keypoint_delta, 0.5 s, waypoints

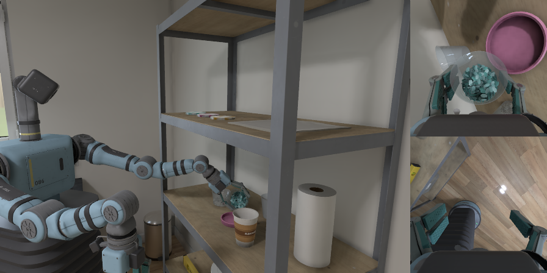R -184 476 523, 0 100 0, -32 0 -95, 120. L 145 453 1032, 70 71 5, -71 70 4, 83. Camera 525, 0 17 99, 100 0 0

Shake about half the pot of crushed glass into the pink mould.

R500500500 L500501490507493519497502484
